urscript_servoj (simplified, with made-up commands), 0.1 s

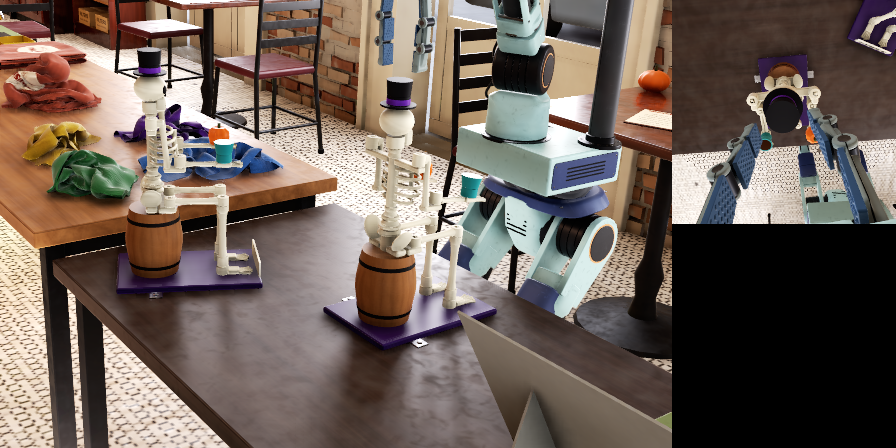R joints -26 31 -6 50 3 99 10, 538 216 466, -1 0 -100, 19 -98 0, 57. Torso joints 310. Base. Camera 1485 1351 741, -55 -75 -36, -82 58 4
servoj([-0.4502, 0.5339, -0.0997, 0.8796, 0.0566, 1.7341, 0.1794])
rq_move(150)
set_torso([0.310])
set_base([0.000, 0.000, 0.0000])

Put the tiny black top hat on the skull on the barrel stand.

servoj([-0.4580, 0.4422, -0.0994, 0.9496, 0.0484, 1.7562, 0.1830])
rq_move(115)
